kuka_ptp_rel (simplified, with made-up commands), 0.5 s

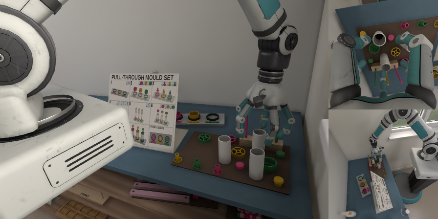R joints 21 45 98 0 46 -65, 539 -179 142, -15 6 -99, 72 69 -6, 99, tips 0 -57 146, 54 -17 146, 34 47 146, -33 46 147, -55 -18 147. Torso joints 684. Base. Camera -2 -375 495, 61 67 -42, 68 -72 -13

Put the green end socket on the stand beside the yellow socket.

PTP_REL {A1 2.00, A2 2.17, A3 1.16, A4 4.68, A5 -2.73, A6 8.05}
GRIP(99.1)
